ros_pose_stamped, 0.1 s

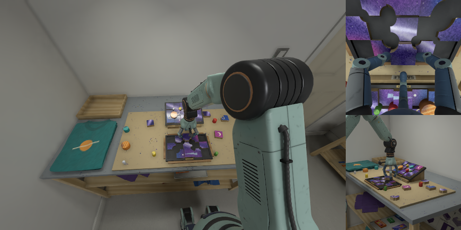R 457 94 57, 0 0 -100, 50 87 0, 58, tips 0 -39 147, 33 20 147, -29 17 146. Base. Camera 52 205 678, 68 -4 -74, -6 -100 0
pose: {position: {x: 0.4569, y: 0.0941, z: 0.0574}, orientation: {x: -0.258, y: -0.966, z: 0.000, w: 0.003}}
gripper: {position: 0.0578}
thumb: {thumb_x: 0.0000, thumb_y: -0.0395, thumb_z: 0.1469}
index: {index_x: 0.0326, index_y: 0.0195, index_z: 0.1468}
middle: {middle_x: -0.0288, middle_y: 0.0165, middle_z: 0.1461}
base: {forward: 0.0000, left: 0.0000, turn_left: 0.000}

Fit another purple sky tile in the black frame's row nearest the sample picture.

pose: {position: {x: 0.4579, y: 0.0940, z: 0.0514}, orientation: {x: -0.258, y: -0.966, z: 0.000, w: 0.004}}
gripper: {position: 0.0428}
thumb: {thumb_x: 0.0000, thumb_y: -0.0355, thumb_z: 0.1462}
index: {index_x: 0.0292, index_y: 0.0142, index_z: 0.1457}
middle: {middle_x: -0.0287, middle_y: 0.0164, middle_z: 0.1462}
base: {forward: 0.0000, left: 0.0002, turn_left: 0.000}
